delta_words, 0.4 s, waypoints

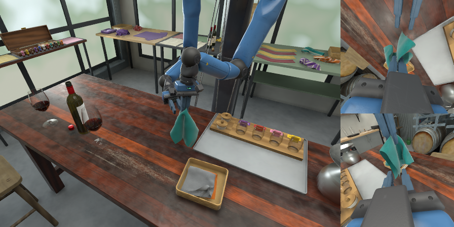R 30 539 770, 29 24 -93, -95 -1 -30, 26. L 55 473 684, -9 99 -11, 97 11 23, 6. Base. Camera 724, -1 59 81, 100 1 0

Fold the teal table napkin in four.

R right 5 down 5 near 18 tipaway 1 L right 0 ccw 1 open 1 B500500500
